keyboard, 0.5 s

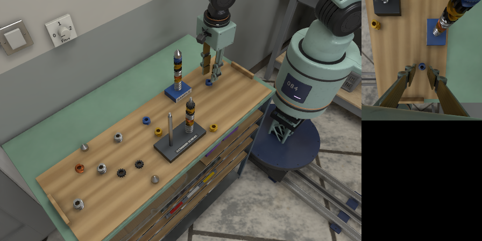R 124 782 831, 0 100 0, -58 0 81, 42. Camera 858, 0 80 60, 100 0 0

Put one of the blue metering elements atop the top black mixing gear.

> a1 f23
